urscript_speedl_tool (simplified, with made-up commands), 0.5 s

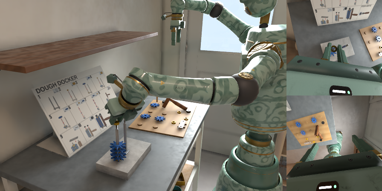R 188 191 1360, 0 100 0, 36 0 93, 110. L -95 356 701, -39 77 50, 79 0 61, 20. Base. Camera 552, 0 36 93, 100 1 0

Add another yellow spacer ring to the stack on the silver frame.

right: speedl(in_tool([0.000, 0.000, 0.000, 0.00, 0.00, 0.00]), a=5)
right: rq_move(0)
left: speedl(in_tool([-0.012, 0.002, 0.014, 0.00, 0.00, 0.00]), a=5)
left: rq_move(228)
set_base([0.000, 0.000, 0.000])
